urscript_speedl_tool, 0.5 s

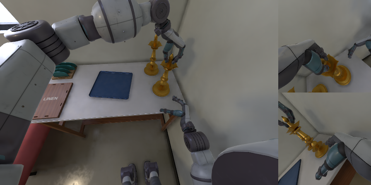R 201 560 290, -66 35 66, 73 8 68, 119, tips 21 -14 152, 30 130 154, 6 130 155. L 188 348 478, 0 100 0, -100 0 1, 18, tips 23 -38 153, 34 -75 154, 9 -77 154. Camera 650, 0 82 57, 100 0 0

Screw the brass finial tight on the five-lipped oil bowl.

speedl(in_tool([0.000, 0.000, 0.000, 0.00, 0.00, 0.00]), a=5) # right
rq_move(0) # right
set_thumb([0.000, 0.000, 0.000]) # right
set_index([0.000, 0.000, 0.000]) # right
set_middle([0.000, 0.000, 0.000]) # right
speedl(in_tool([0.002, 0.005, 0.001, -0.02, -0.01, -0.67]), a=5) # left
rq_move(206) # left
set_thumb([0.002, 0.022, 0.003]) # left
set_index([0.002, -0.016, 0.003]) # left
set_middle([0.000, -0.013, 0.002]) # left
